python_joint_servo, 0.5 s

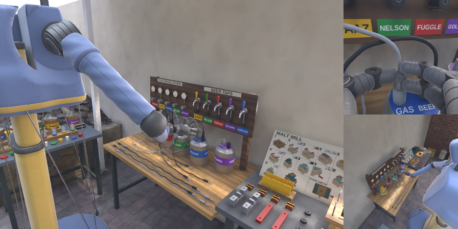R joints 31 46 -77 93 49 -38 144, 878 -345 252, 96 -14 -23, -15 -99 -4, 5, tips 0 -16 159, 15 8 160, -15 14 161. Torso joints 939. Base. Camera -210 -1355 845, 61 73 -31, 77 -63 2
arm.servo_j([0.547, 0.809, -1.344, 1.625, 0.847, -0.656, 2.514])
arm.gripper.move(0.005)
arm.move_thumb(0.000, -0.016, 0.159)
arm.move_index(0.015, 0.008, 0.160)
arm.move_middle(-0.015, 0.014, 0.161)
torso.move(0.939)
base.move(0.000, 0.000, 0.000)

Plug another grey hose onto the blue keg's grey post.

arm.servo_j([0.548, 0.819, -1.334, 1.650, 0.847, -0.668, 2.500])
arm.gripper.move(0.025)
arm.move_thumb(0.000, -0.024, 0.160)
arm.move_index(0.015, 0.023, 0.160)
arm.move_middle(-0.015, 0.022, 0.160)
